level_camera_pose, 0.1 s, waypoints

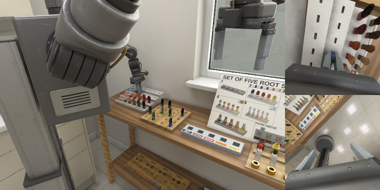R 226 113 436, 0 100 0, 38 0 -92, 110. L -49 516 1215, 13 98 -11, -65 0 -76, 11. Base. Camera 584, -2 41 91, 100 6 0
R557528359500600500538500408110 L488629554513598489435500424011 B500500500

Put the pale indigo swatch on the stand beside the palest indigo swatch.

L488629554513598489435500424000
